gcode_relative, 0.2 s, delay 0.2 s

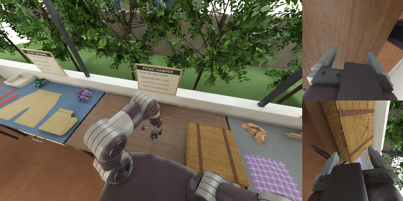R 115 -411 224, 77 0 -64, 64 2 76, 94. L 333 73 181, 1 0 -100, -100 -2 -1, 94. Base. Head 15 48. Camera 16 19 958, 65 17 -74, 26 -97 0

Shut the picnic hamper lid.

T1 G91 G1 X0.1 Y-0.2 Z1.2
T2 G91 G1 X0.0 Y-0.3 Z0.0
